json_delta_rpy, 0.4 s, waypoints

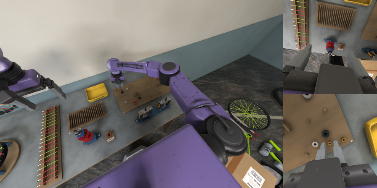R 618 -101 43, -1 1 -100, 30 96 0, 20. L 443 201 312, 0 0 -100, 0 -100 0, 94. Base. Head -27 55. Camera 115 -33 620, 52 -26 -82, -45 -89 0

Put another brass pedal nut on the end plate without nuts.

{"right": {"position": {"x": 3.4, "y": -2.7, "z": -28.6}, "rotation": {"roll": -0.1, "pitch": -0.4, "yaw": -4.7}}, "left": {"position": {"x": -0.5, "y": -0.4, "z": 0.5}}, "base": {"forward": 0.1, "left": 0.0, "turn_left": 0.0}}
